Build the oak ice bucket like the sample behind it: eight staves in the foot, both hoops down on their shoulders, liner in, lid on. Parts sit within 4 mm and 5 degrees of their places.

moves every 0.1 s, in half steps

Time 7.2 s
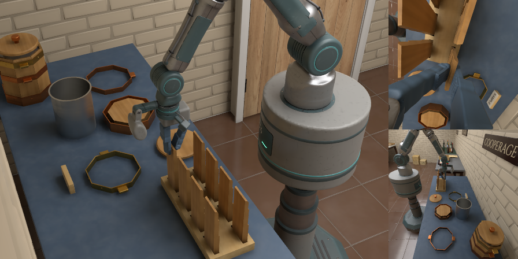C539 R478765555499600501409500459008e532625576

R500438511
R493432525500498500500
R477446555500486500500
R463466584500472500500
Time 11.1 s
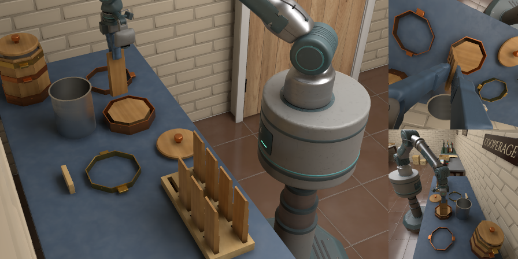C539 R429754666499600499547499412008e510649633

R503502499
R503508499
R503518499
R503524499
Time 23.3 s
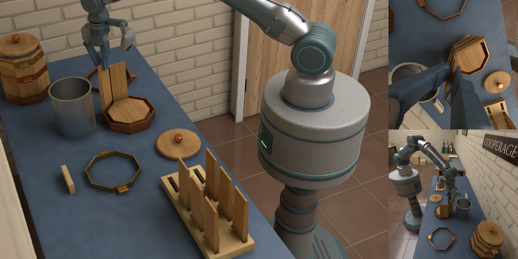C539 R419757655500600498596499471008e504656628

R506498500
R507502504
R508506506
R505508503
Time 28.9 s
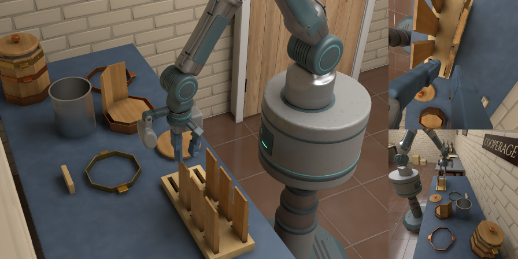C539 R487757534500600500409500459027e542621569

hold
hold
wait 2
R503498503
R502498505
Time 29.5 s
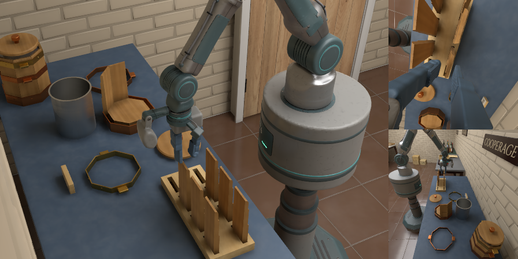C539 R487757534500600500409500459027e542621570

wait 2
R501498503
hold
R501506503
R503520503
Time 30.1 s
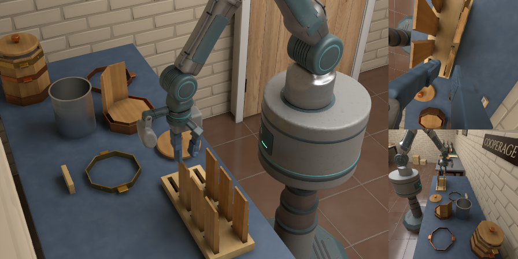C539 R487757534500600500409500459027e541621570

R505536504
R505542504502500501500
R505540504
R504528502
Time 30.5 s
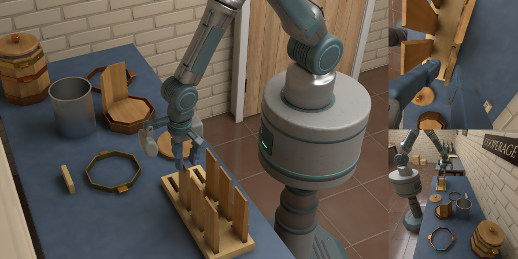C539 R487766535500600501409500459027e537625566

R504516502
hold
R503500503
R501498503500500500473
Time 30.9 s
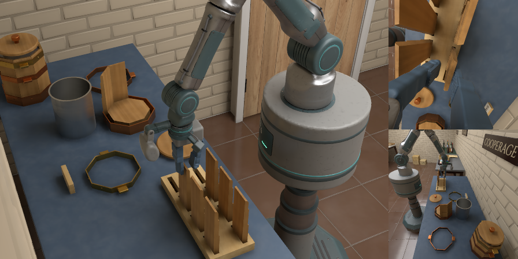C539 R488768535500600501409500459027e536626566

R501498503
hold
hold
hold
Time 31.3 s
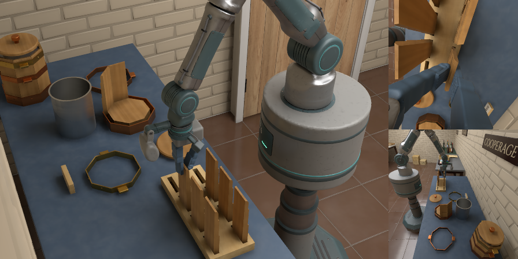C539 R487769535500600501409500459008e536627565

hold
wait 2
R501478503
R501454503
R500428509
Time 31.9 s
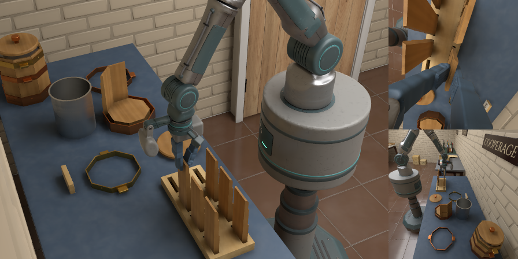C539 R487763535500600501409500459008e538624567

R498416519
R489424543500494500500
R478442571500490500500
R469466596498482499500
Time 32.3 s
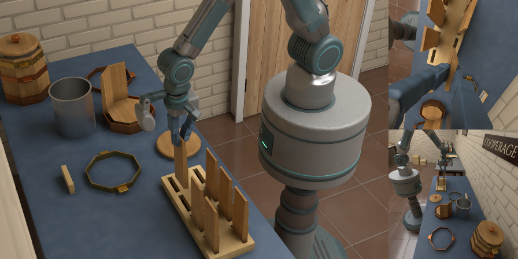C539 R484748546500600500411500454008e545617576

R463484612500476500500
R463496619502474501500
R464498621502474501500
R465498620500474500500
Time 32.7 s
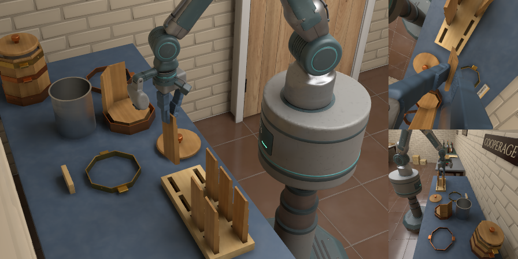C539 R476748571500600499422499438008e543616587

R466498620502474501500
R466498621502474501500
R469498621501472501500
R471498623503472500500
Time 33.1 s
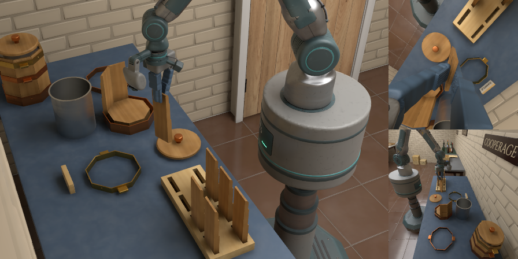C539 R469748597500600499436499423008e540617598

R473498621503474500500
R472498621501474502500
R471498621501474502500
R470498621501474502500
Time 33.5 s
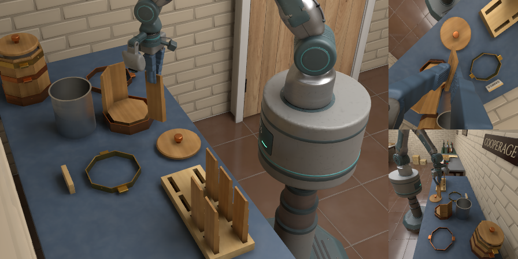C539 R463747623500600498452498412008e536620609

R472498620503472501500
R471500618503474501500
R469506612503478501500
R472522599501484502500
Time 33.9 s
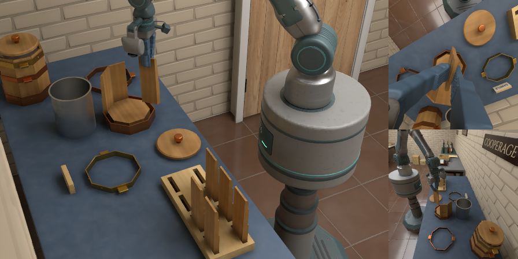C539 R456749648500600498468498405008e530625620

R472534584502490499500
R466536572
R460530562
R461518551
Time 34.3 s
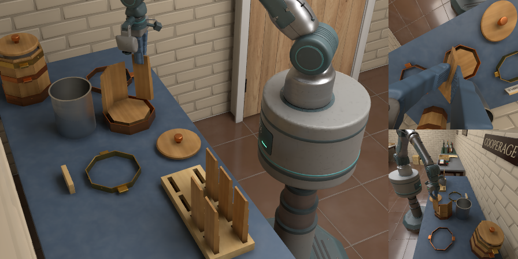C539 R449756663501600498471499404008e522635630

R466508541
R477502528501500502500
R486500517
R494498508501500502500
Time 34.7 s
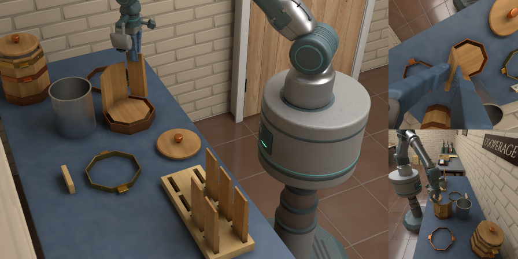C539 R444758669500600498471499404008e518641634

hold
hold
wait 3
R503496495
hold
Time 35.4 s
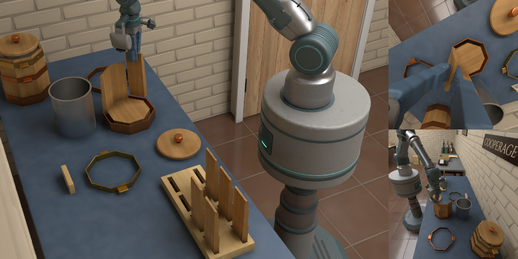C539 R444758669500600499471499404008e518641634

R503496495
R503496497
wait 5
R499498498
R497500497501500502500
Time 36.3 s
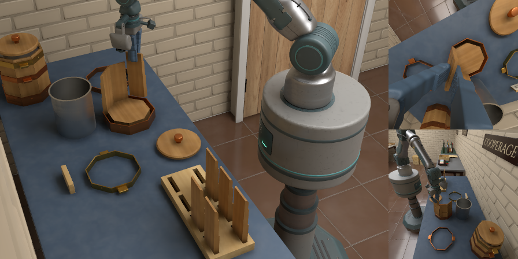C539 R444758668500600499471499404008e517641634

R497504497
R499506496
R501508498
R502506499
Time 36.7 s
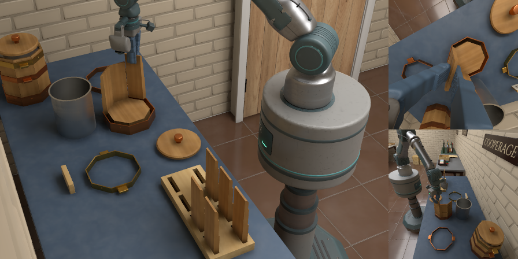C539 R443759668499600499471499404008e517642634

R502506499
R502510499
R501520498
R503528497
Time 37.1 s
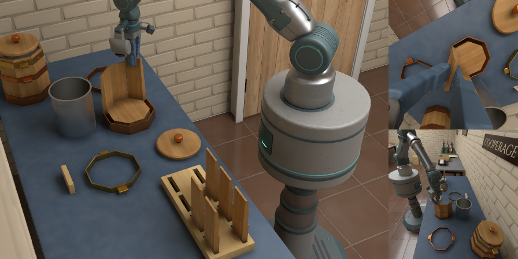C539 R443763668499600499471498404008e515644634

R503528497502500501500
R501522498
hold
R502500499
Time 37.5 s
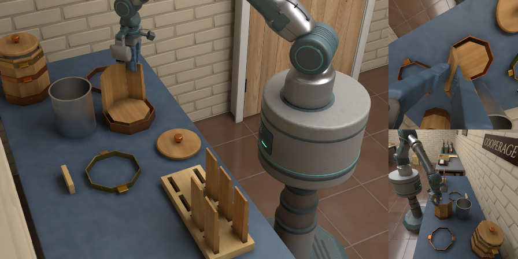C539 R443768668498600500471499404008e514646635

hold
hold
R503500497500500500519
R503498497
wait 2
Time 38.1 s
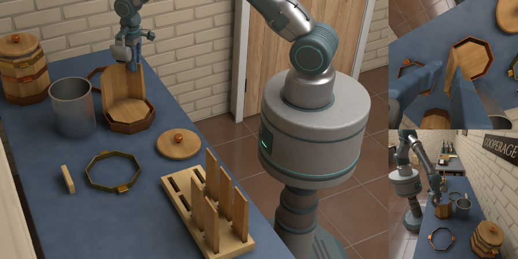C539 R443768668499600500471499404027e514646635

hold
hold
hold
hold
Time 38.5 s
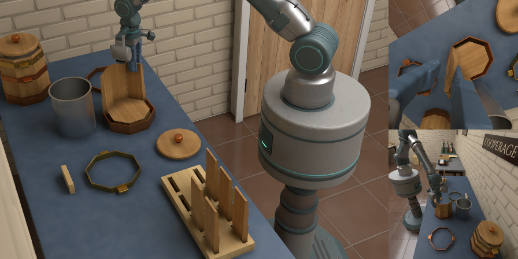C539 R443768668498600500471499404027e514646635

R501476498
R503454495
R507436488
R513434475
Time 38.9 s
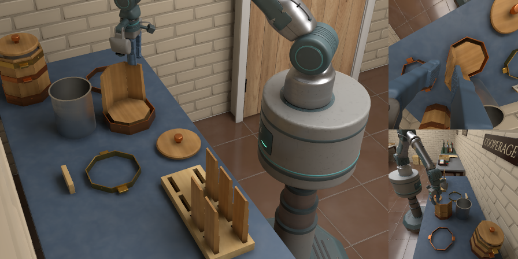C539 R443759666498600500471499404027e517642633

R528448446500504500500
R544470416499510498500
R556486397499518498500
R560494389500524500500
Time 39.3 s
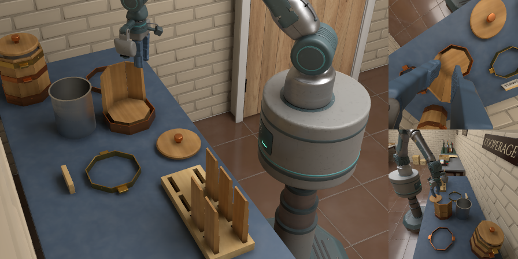C539 R452753648499600500462500408027e524631624

R562498387498526501500
R564498387497526499500
R564498386499526498500
R562498385499526498500
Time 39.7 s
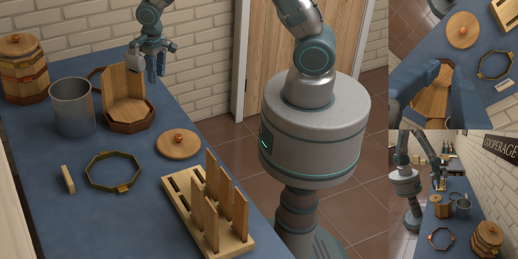C539 R463753627498600500447500415027e533622612

R563498385499526498500
R564498388497526499500
R562498387497526500500
R562498387499526498500
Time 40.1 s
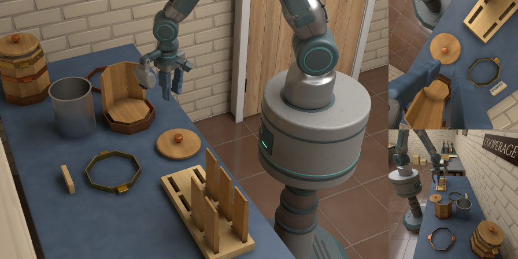C539 R476753603499600500431499427027e541616601

R560500386499526499500
R560500386499526499500
R562498387498526499500
R561496388497526498500
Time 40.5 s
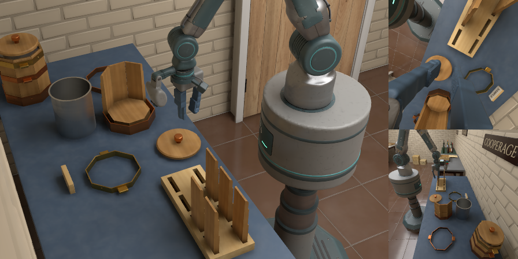C539 R491753576499600501417500444027e548613591

R561498388497524498500
R557500394497522501500
R551504405497518501500
R544506417496512498500
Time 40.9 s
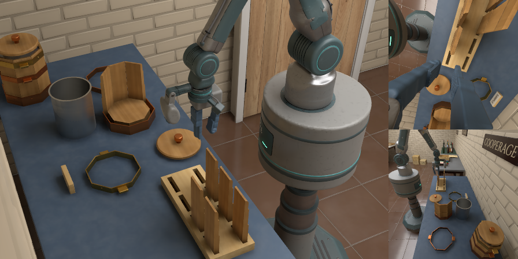C539 R502754554499600501410500457027e553613582

R536508433
R527510447498502499500
R519510465
R512508479
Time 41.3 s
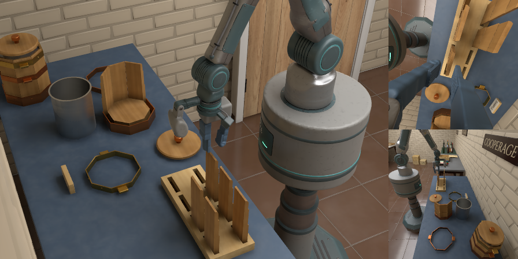C539 R507756544500600501409500459027e554614576

R506502492
hold
R502498501
hold
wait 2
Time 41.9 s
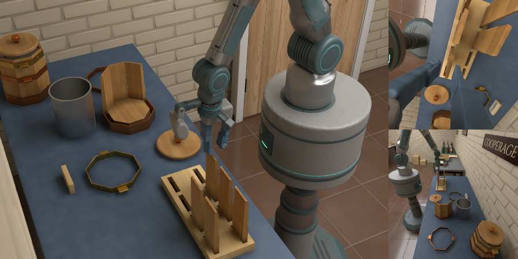C539 R507757543500600500409500459027e553614575

R500496504
R499498506
hold
hold
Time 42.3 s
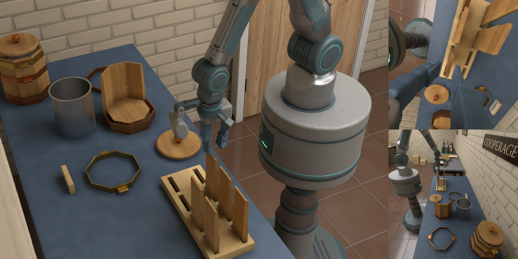C539 R507757544500600500409500459027e553614575

hold
R503514503
R505530504
R505542504
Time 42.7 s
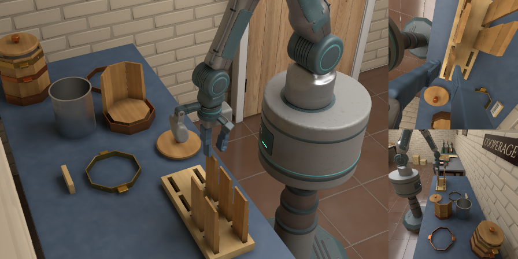C539 R507761544500600500409500459027e551615574

R505542503
R505534503
R503520503
R503508503
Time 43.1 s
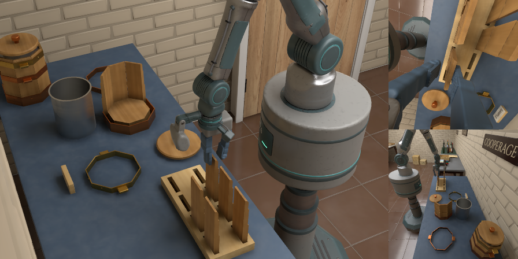C539 R508768544500600500409500459027e546619570

hold
hold
R502498501500500500473
hold
R501498503
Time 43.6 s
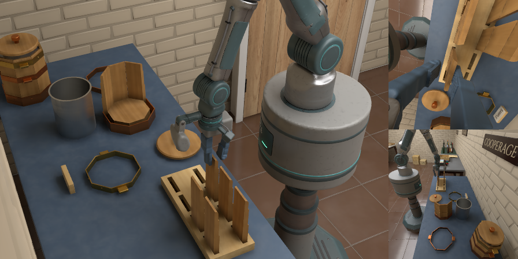C539 R508768544500600500409500459021e546619570

hold
hold
hold
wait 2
R501476503
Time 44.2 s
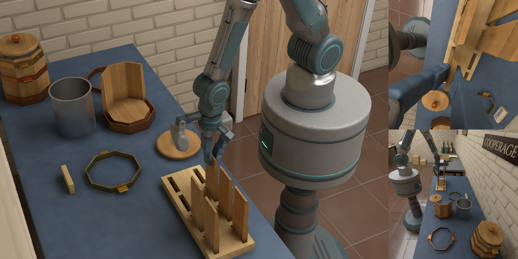C539 R508768544500600500409500459008e546619570

R501454503
R497428507
R489416515500494500500
R472424531500480500500
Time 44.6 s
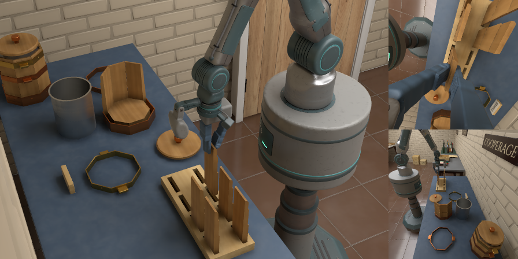C539 R507755545500600500410500457008e554613577

R456446545500462500500
R447470551500448500500
R449484552500440500500
R450494552500436500500
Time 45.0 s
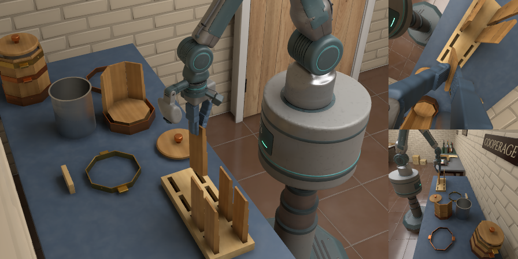C539 R496748555500600500430500429008e554612584

R452496552501436501500
R451498552501436502500
R453496553501434502500
R453496553500434500500
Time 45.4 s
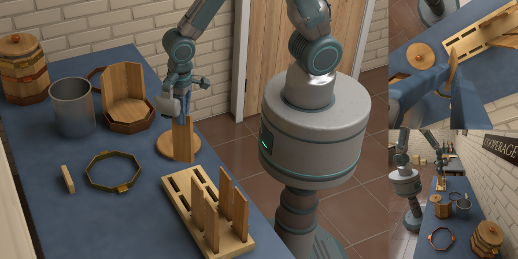C539 R486748567500600500471500404008e549613587

R453498554500436500500
R454498554500436502500
R455496554500436502500
R456496555502434502500
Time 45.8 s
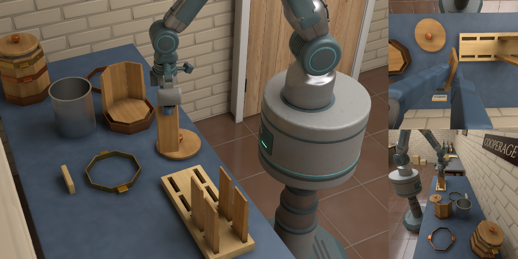C539 R475748578500600499518499402008e543616591

R455498555502434500500
R455498555502436501500
R455496554500436500500
R457496555499436502500
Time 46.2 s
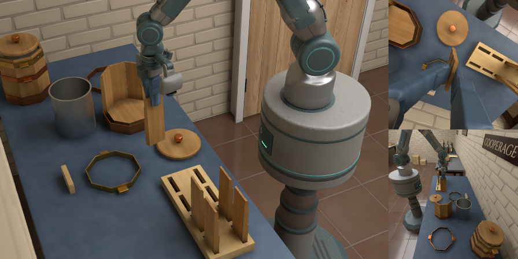C539 R467748588501600500557499418008e537619596

R457496555500436503500
R456498555501436501500
R455496553501434502500
R456496555501434502500
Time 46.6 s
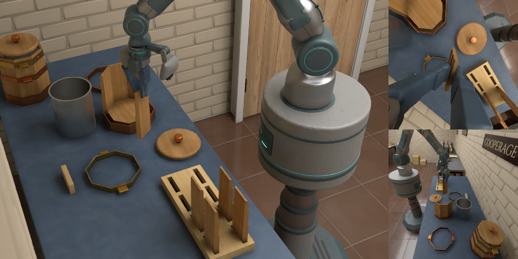C539 R456748602501600499591499459008e530623601

R456496555501436502500
R456498555501436502500
R455496553500436502500
R455496553502436502500
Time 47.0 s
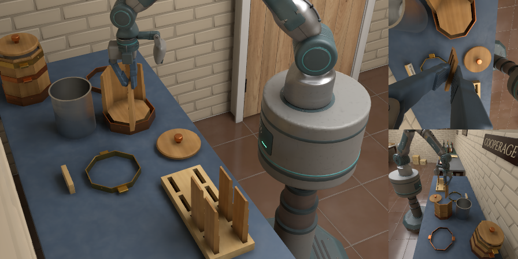C539 R447748612501600499600499499008e524628606

R453500555502436502500
R449516558502446502500
R445532563499458502500
R444536563500476500500
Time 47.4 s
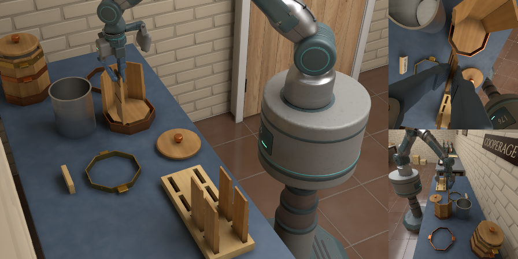C539 R435751626501600499590500544008e515637613

R445530562502492501500
R454518552
R464510542
R475502530
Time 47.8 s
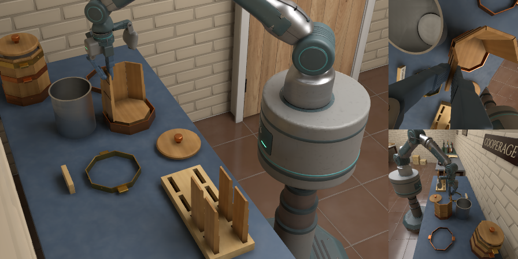C539 R425757637501600499588499547008e507648619

R483500518
hold
hold
R504496497
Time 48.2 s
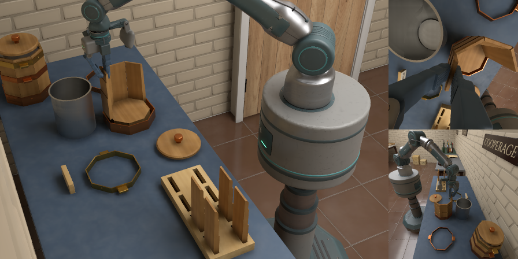C539 R422757641500600500588500547008e506650620

R503496499
hold
hold
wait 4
R503496495
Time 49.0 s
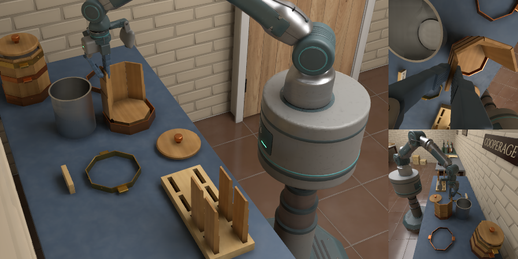C539 R422757641500600500588500547008e506650620

hold
R505496496
hold
hold
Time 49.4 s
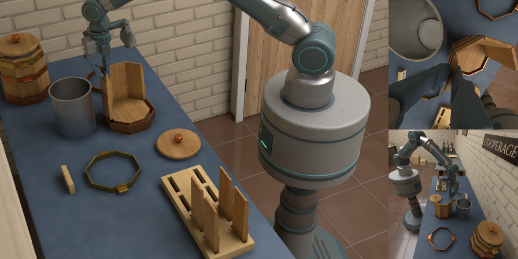C539 R422757641500600500588500547008e506650620

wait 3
R499498502
R497502505501498498500
R499508506
R501510503
